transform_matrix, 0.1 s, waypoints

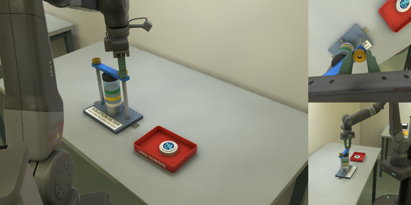R 465 -204 199, 0 0 -100, -100 -2 0, 28. Camera -444 -193 668, 83 -10 -55, -14 -99 -4
matrix: 0.018 -1.000 -0.002 0.465 -1.000 -0.018 0.001 -0.204 -0.001 0.002 -1.000 0.199; gripper: 0.028

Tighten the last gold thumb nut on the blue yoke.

matrix: -0.484 -0.875 -0.002 0.465 -0.875 0.484 0.003 -0.203 -0.001 0.003 -1.000 0.198; gripper: 0.000
